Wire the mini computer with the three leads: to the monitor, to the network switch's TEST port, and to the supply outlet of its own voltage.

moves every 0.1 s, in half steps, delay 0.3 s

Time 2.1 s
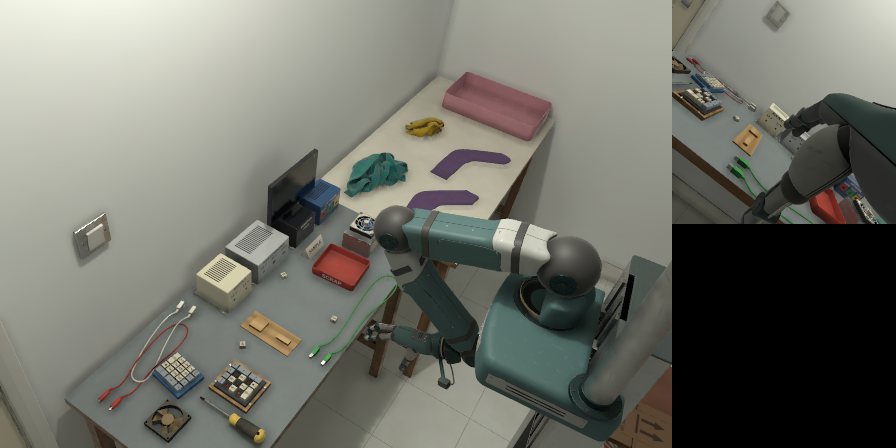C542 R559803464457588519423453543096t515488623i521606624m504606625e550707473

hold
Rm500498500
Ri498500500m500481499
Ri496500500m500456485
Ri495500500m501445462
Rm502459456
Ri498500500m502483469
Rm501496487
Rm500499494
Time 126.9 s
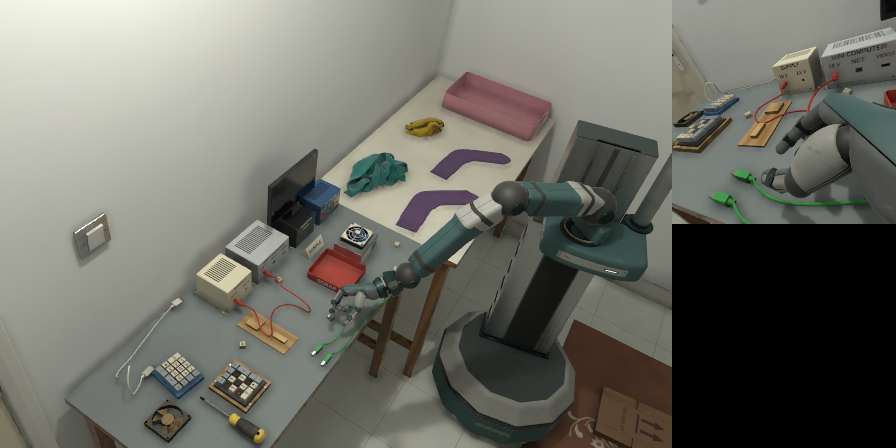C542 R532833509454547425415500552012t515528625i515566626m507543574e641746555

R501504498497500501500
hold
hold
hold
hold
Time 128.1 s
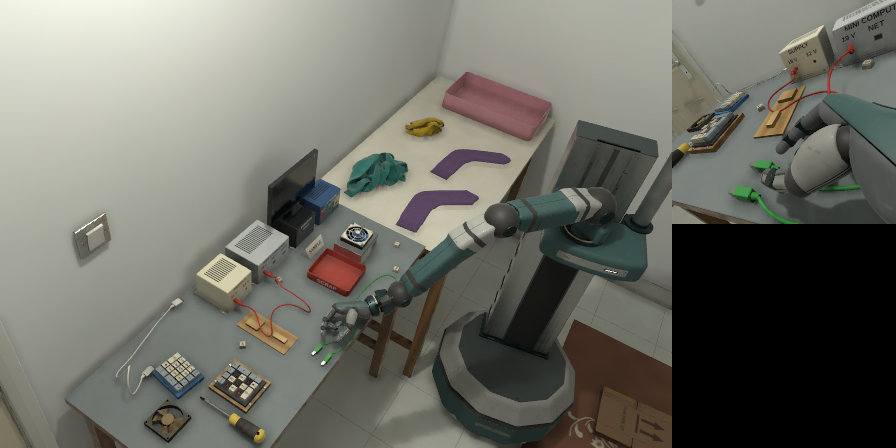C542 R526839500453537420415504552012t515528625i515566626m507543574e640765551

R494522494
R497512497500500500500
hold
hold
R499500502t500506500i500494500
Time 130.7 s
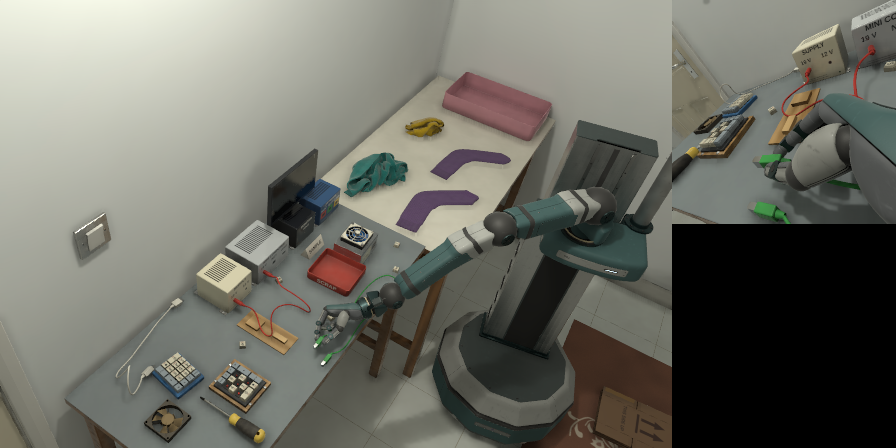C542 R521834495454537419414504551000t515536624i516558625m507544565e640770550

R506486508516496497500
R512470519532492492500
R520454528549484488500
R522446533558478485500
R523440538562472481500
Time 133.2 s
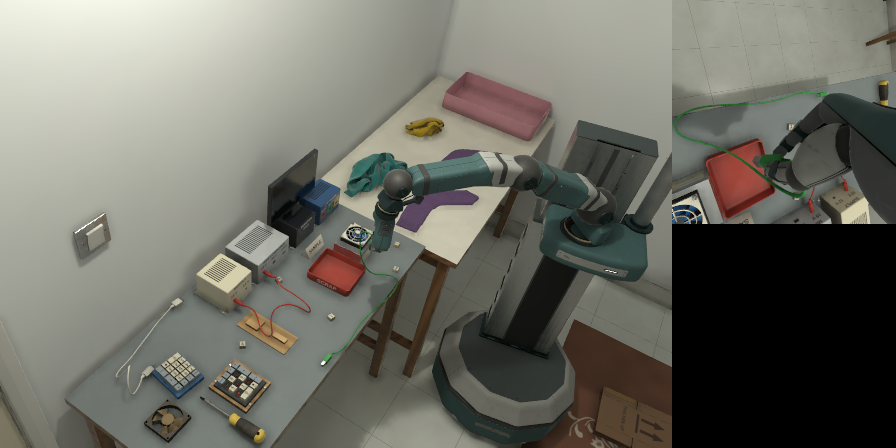C542 R554787547480580557501558419000t515536624i516558625m507545563e646728562

R535504604513438524500
R530514606515448529500
R528520607518456532500
R519528609520464533500
R507536606523472531500
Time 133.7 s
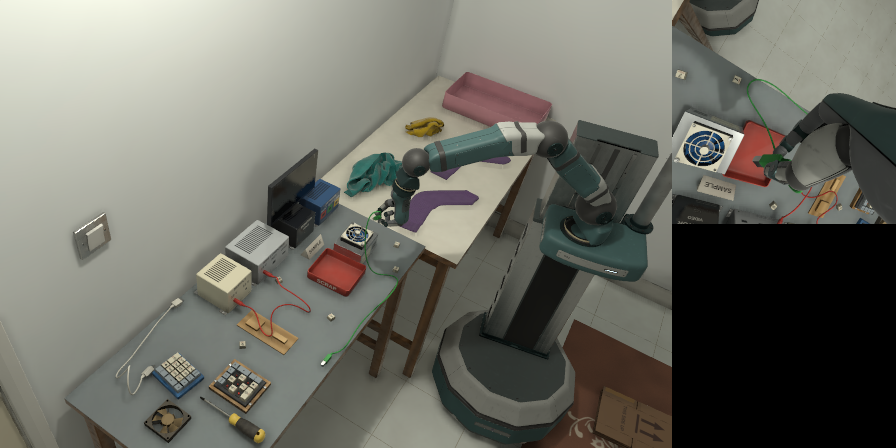C542 R559784571439569539543571444000t516536625i516558625m507545563e662705574

R494546602522480529500
R485554597519490526500
R474560591515498522500
R465564587512502519500
R459568581510504519500
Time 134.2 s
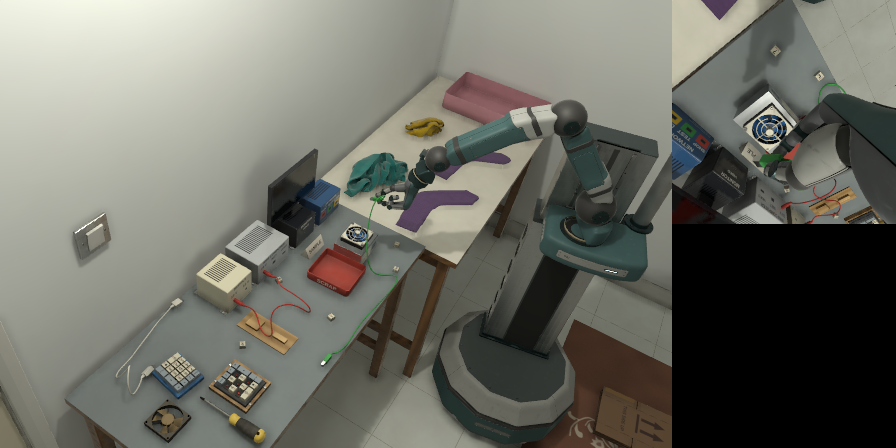C542 R561791599412539526532591472000t516536625i516558625m507545563e672697584

R456572576508506520500
R455578567509506518500
R455586554507504517500
R456592535505502515500
R457592514504500512500
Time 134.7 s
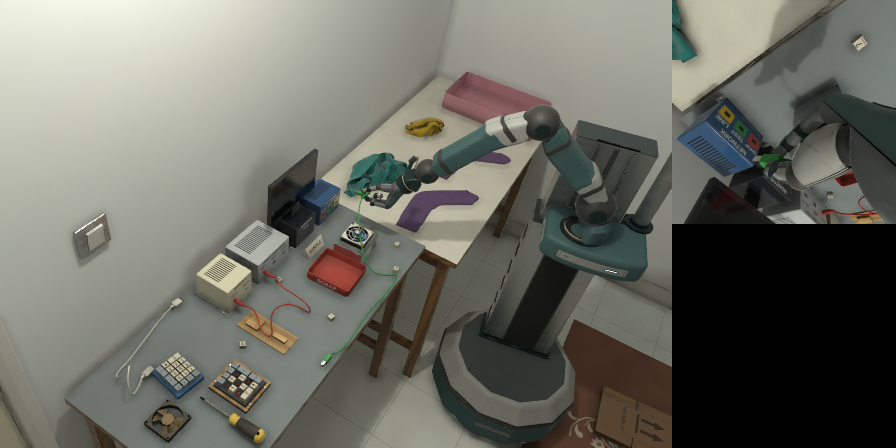C542 R551807621406518530514598483000t516536625i516558625m507545563e659709593

R465578503501500509500
R473562497501498504500
R479548495
R481538493
R489522494
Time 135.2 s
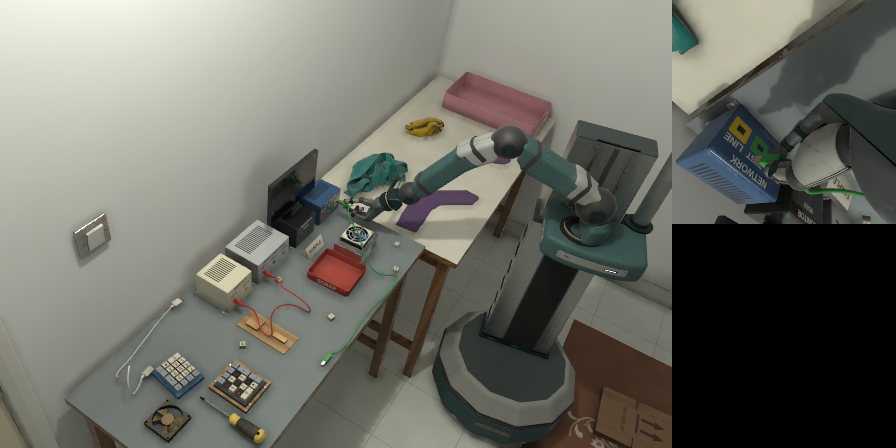C542 R540828629405505532501599488000t516536625i516558625m507545563e645731599

hold
hold
hold
R495500502
R492498506
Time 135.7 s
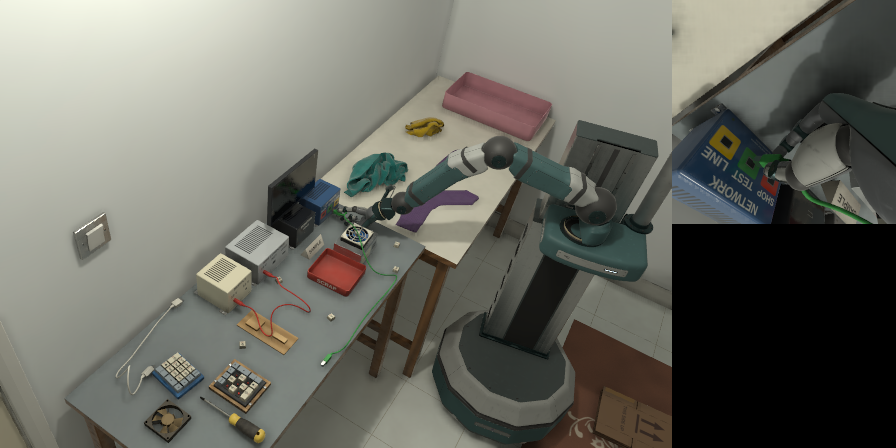C542 R536837628405504531501599488000t516536625i516558625m507545563e642739599

R494498506
R496498505
R497500503
R497500501
R497500501
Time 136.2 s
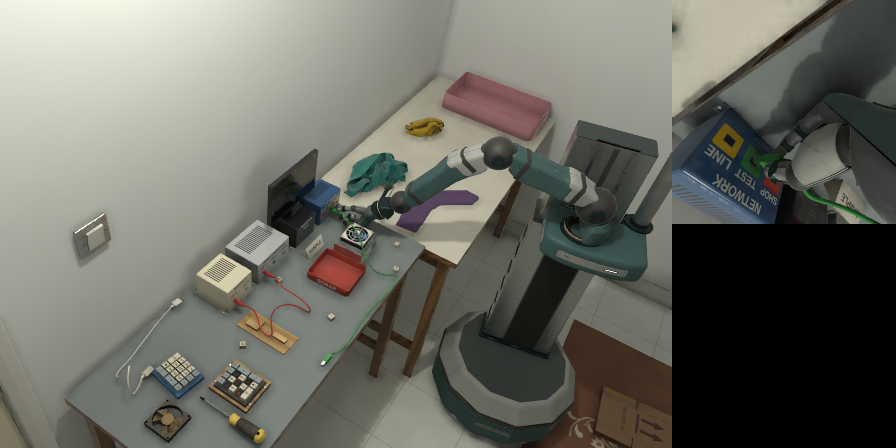C542 R535836629405504531501599488000t516536625i516558625m507545563e641740599

R497500501
hold
hold
R499502502
R499504504
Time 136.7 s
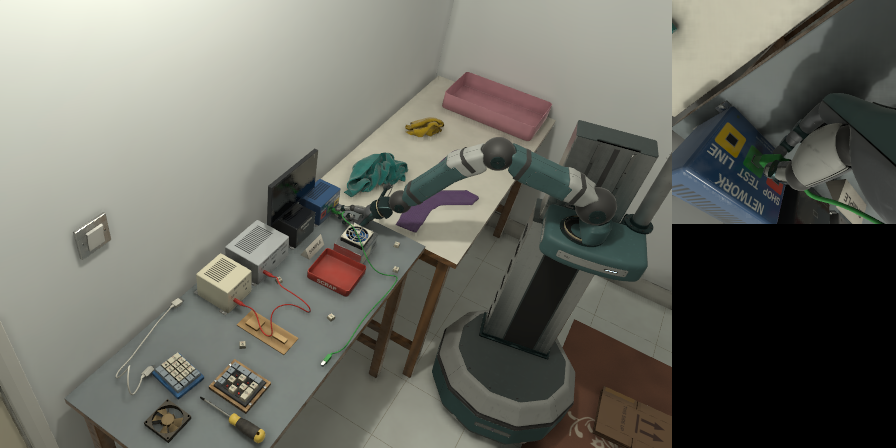C542 R534836630405504531501599489000t516536625i516558625m507545563e641741599

R499504504
R499504504
hold
R497502501500500500500
R497502503
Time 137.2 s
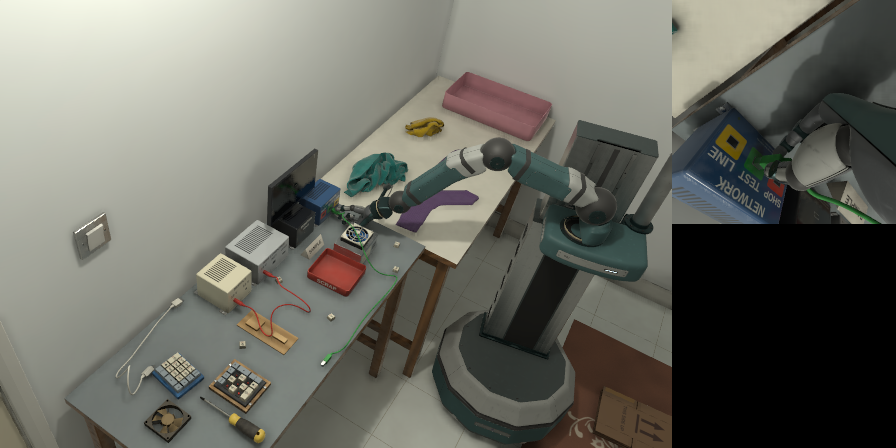C542 R534837630405504531501599489000t515536625i516558625m507545563e641741599

Rt503511496i501490497
R497500503
R497500503498502499500
R497500503497502501500
R495498502
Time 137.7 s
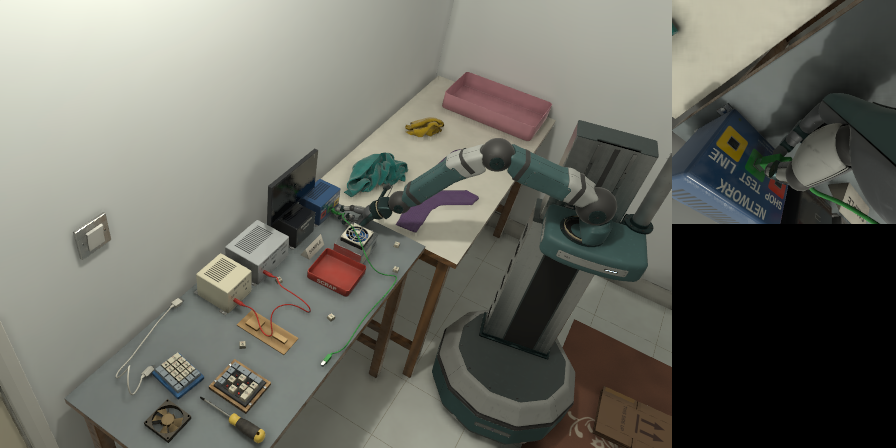C542 R534837631405504531500599489000t515536624i516558626m507545563e641742600

hold
hold
R497500501498502499500t504513496i502485495
R499498502497502501500t506522491i505475489m500500501
R497498503495504502500t507531485i507468483
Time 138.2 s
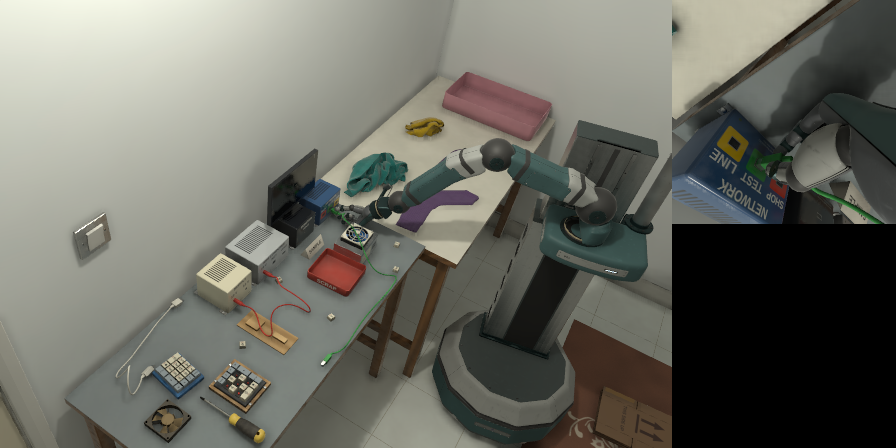C542 R533837631405504532500599488000t515537624i516559626m507545563e641742600

R494496504493506502500i507468483
R492496506491508501500m500500499
R490498505493506502500
R489498507493506502500
R487498508493506502500
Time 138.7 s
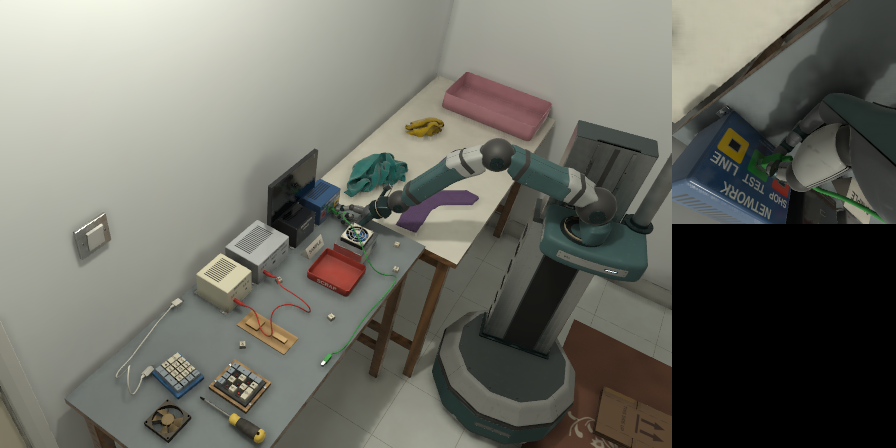C542 R533837631407505535499599484000t515538624i516558626m507545564e641742600

R487498508492506504500
R486496510494506504500
R485494512495506502500
R485494512495506502500
R484494509
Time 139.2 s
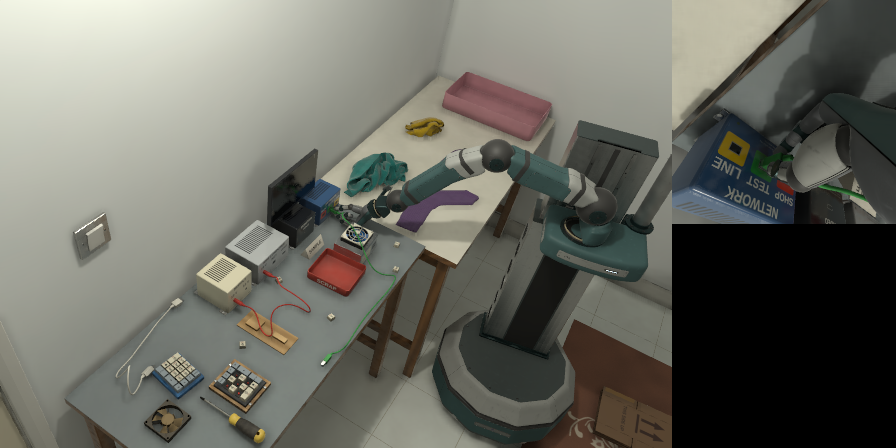C542 R533837632408506540496597478000t514538623i516558626m507545563e641743600

hold
hold
R486492510497502501500t510532484i508466481
R484490509495504502500t510534482i508464479
R484490509494506504500i508464480
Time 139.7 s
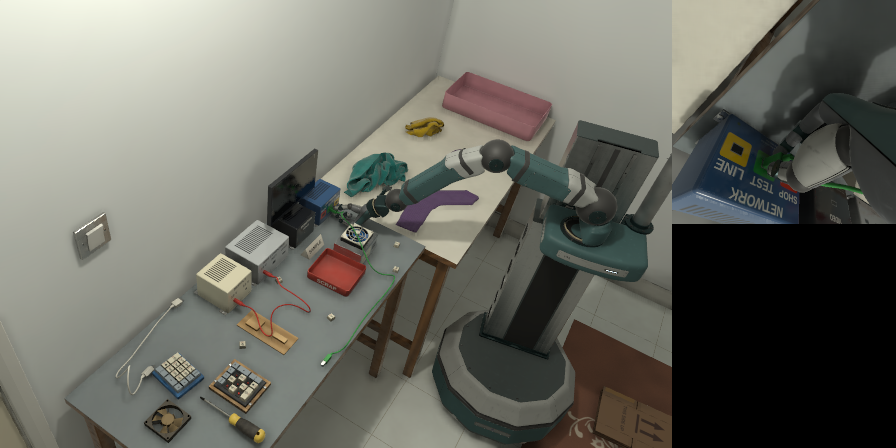C542 R532837632409506542495597475000t513538623i516558626m507545563e641743600

R481492510
R481492510497504503500t506534482i508463478
R481492512497504503500
hold
R481492512499502504500
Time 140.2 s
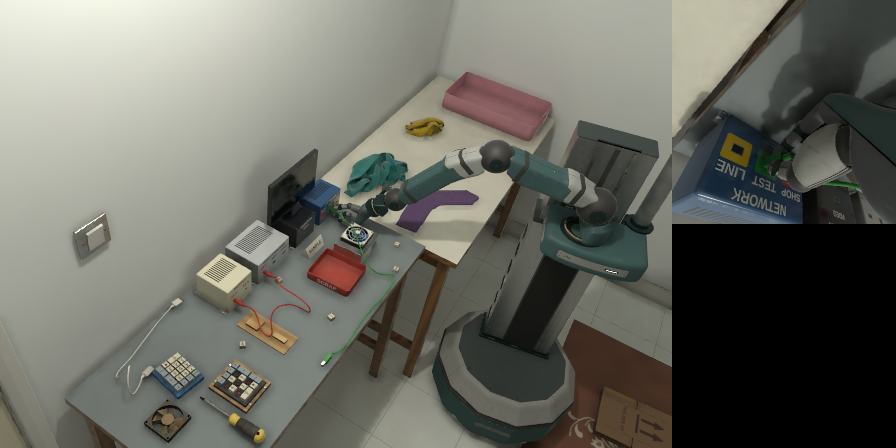C542 R532837632411508544494596472000t513539623i516558626m507545563e640744600

hold
hold
R487494508508494501500t507530486i507466482
R492496506515488499500t506527488i506469485
R497498501517488500500t506525489i506471486
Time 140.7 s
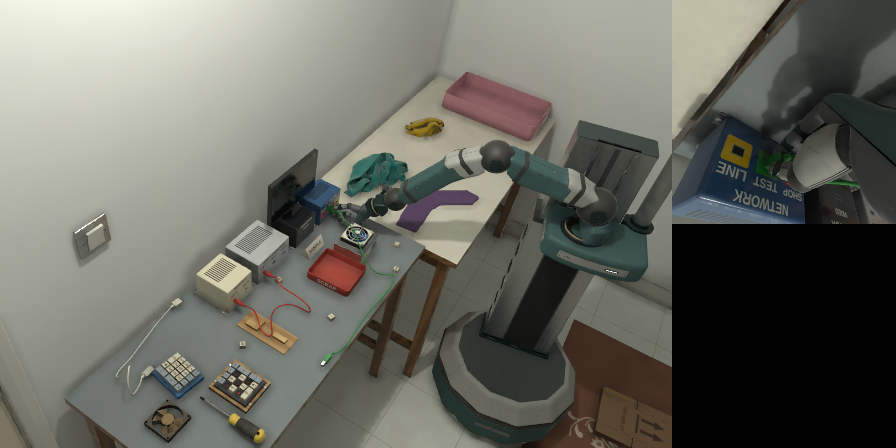C542 R531837633411508545493595470000t512539623i516558626m507545563e640744600

R501500498515488499500t505523490i505473487
R501500498511492498500t504523491i505474488
R501500498t504522491i505475489
R501500498502498501500i504476490
Rt503521492i504477490
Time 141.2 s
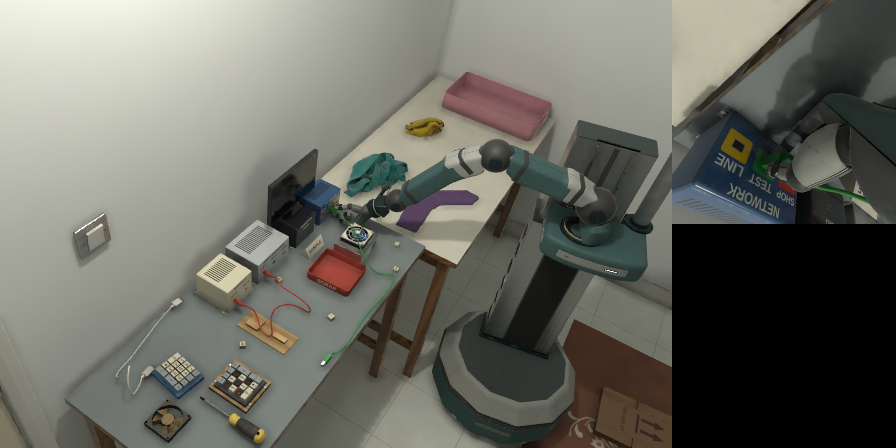C542 R532837632407505537497598481000t514538624i516558626m507545563e641743600

R501500498
hold
Rt501516494i501482493
Rt500506498i500494498
Rt500499500i500501500
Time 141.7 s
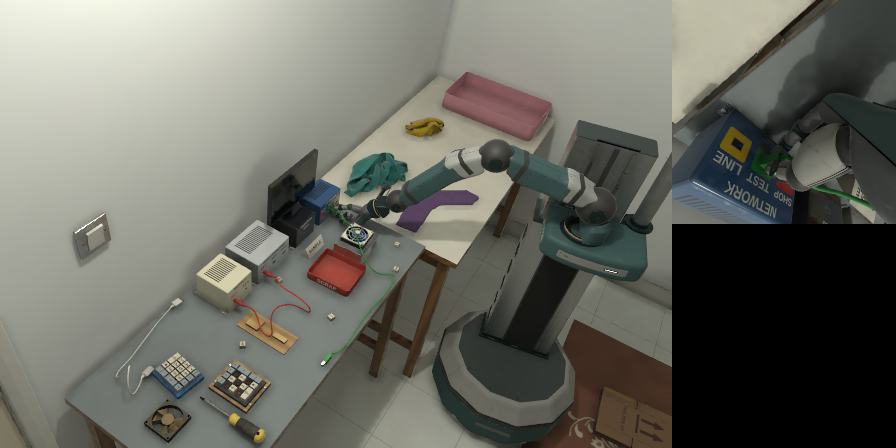C542 R532837632407504536498598483000t515537624i518558626m507545563e641743600

Rt500497500i501503500
Rt500495500i500505500
Rt500492500i499508499m500499505
Rt500494500i498506499m500498507
Ri498503499m499499509
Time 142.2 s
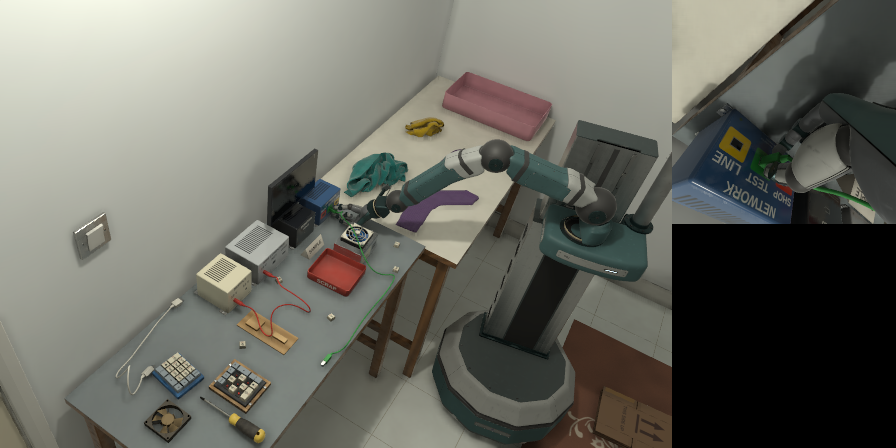C542 R532837632407504536498598483003t515534624i517560626m507545563e641743600

hold
Rm500500502
Ri499501501m500500502
hold
hold
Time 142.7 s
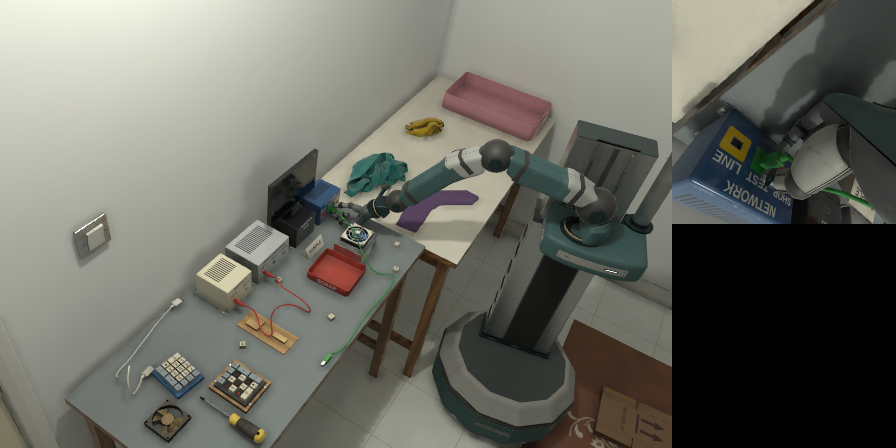C542 R532837632407504536498598483011t515528624i515566625m506543573e641743600

R519498507500502500500m500501501
R535494515500504500500m500501501
R538480513
R533464509498504499500i500499499
R530444500492506497500
R529428491484512497500
R535416480470522494500
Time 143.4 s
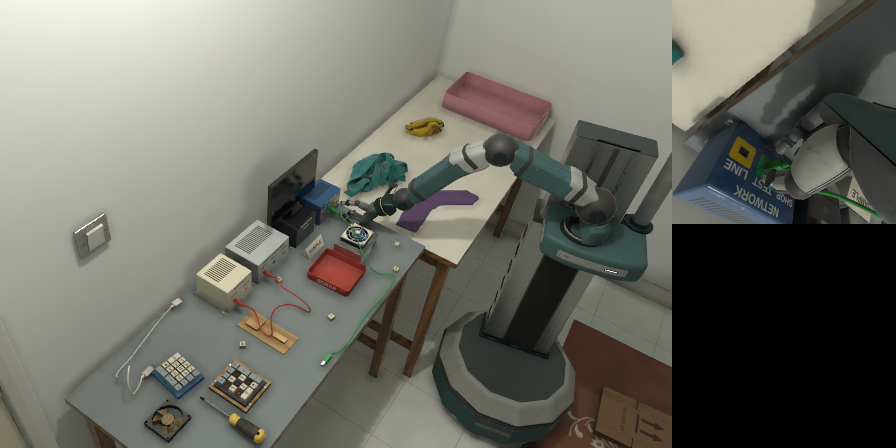C542 R539834634408505538498598482012t515528624i515566626m506543574e643738601

R540412472457532489500t500493500i500507500
R538418458448542492500t500491500i500510500
R530430445444548495500
R516450431442552501500
R504466423443554505500
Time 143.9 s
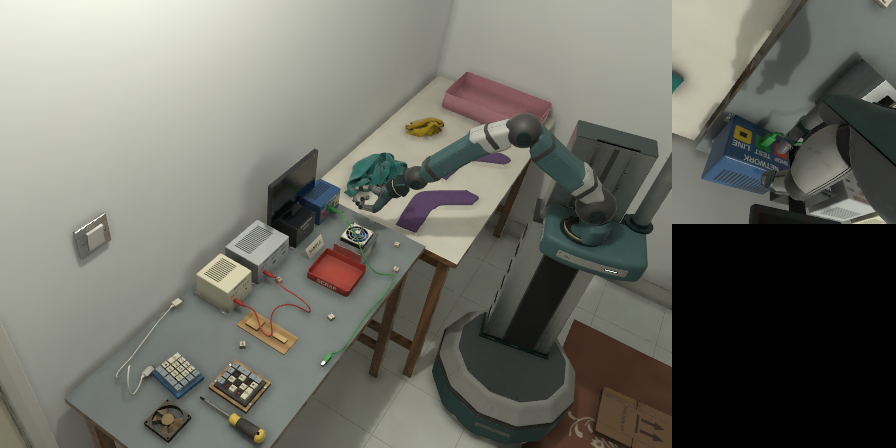C542 R549814630418522552497591458017t515524624i515569625m506544574e653718597

R498478416442554507500
R494484415442556507500
R493486417443556505500
R493488417443556505500
R491490418443558505500
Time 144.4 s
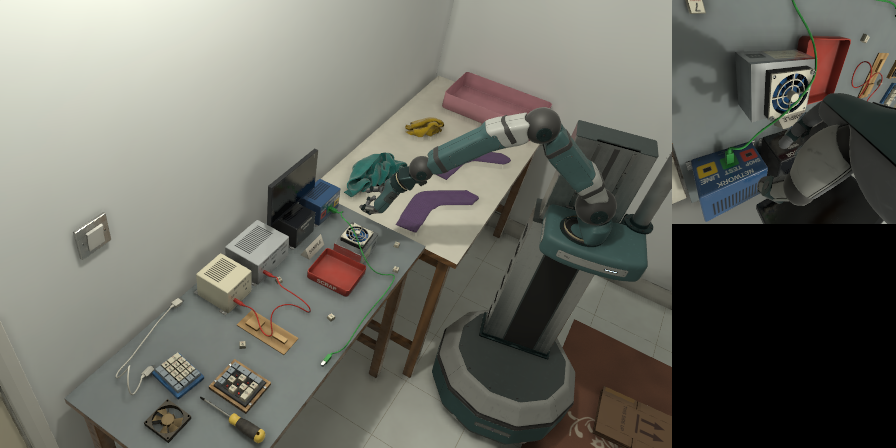C542 R553805611447553566464557426025t515519624i515575625m506544574e660708589

R492496421444558503500
R491504425442558503500
R488510426442560503500
R487516428442560501500
R487522430442560501500
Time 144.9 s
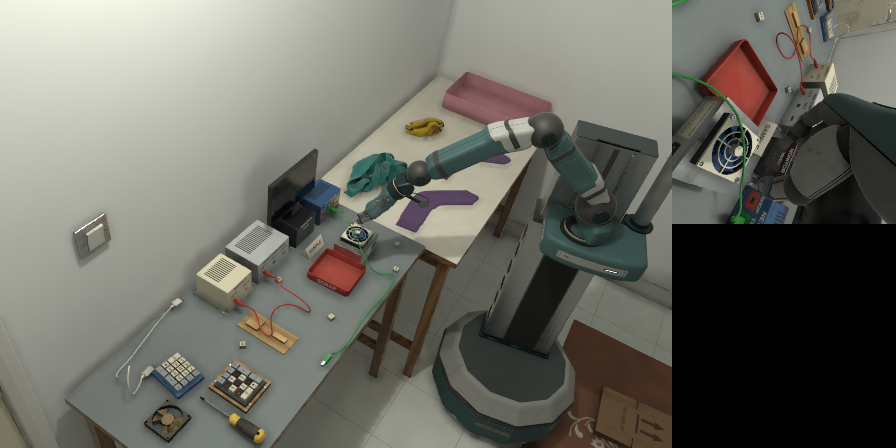C542 R552803589477584549423516438025t515519624i515575625m506544574e660707582

R488530432442560501500
R487530434443560499500
R488532437443558499500
R489530441448554498500
R493524453458544498500
